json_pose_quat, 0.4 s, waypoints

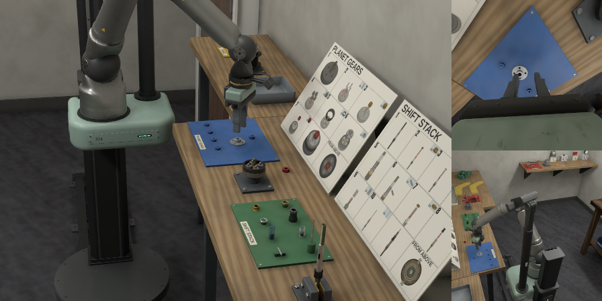R 347 363 66, 1 0 -100, 80 -60 0, 32. Base. Camera 2030 -78 865, -87 21 -45, 22 98 3
{"arm": {"position": [0.347, 0.363, 0.066], "rotation": [0.001, 0.893, 0.450, 0.004], "gripper": 0.032}, "base": [0.000, 0.000, 0.000]}

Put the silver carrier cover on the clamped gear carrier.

{"arm": {"position": [0.323, 0.363, 0.044], "rotation": [0.000, 0.908, 0.420, -0.002]}}
